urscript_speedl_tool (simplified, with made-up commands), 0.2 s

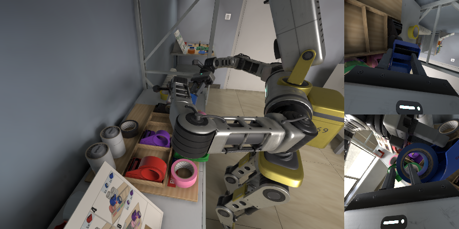R 111 364 669, -49 46 -74, -65 38 66, 34. L 3 397 694, -12 66 74, 26 -70 67, 49. Base. Camera 605, 0 59 80, 100 -1 0

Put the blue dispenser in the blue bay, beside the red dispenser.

right: speedl(in_tool([0.021, -0.015, -0.052, -0.14, -0.24, -0.02]), a=5)
right: rq_move(177)
left: speedl(in_tool([0.004, -0.065, -0.124, 0.12, 0.10, 0.05]), a=5)
left: rq_move(186)
set_base([0.000, 0.000, 0.00])
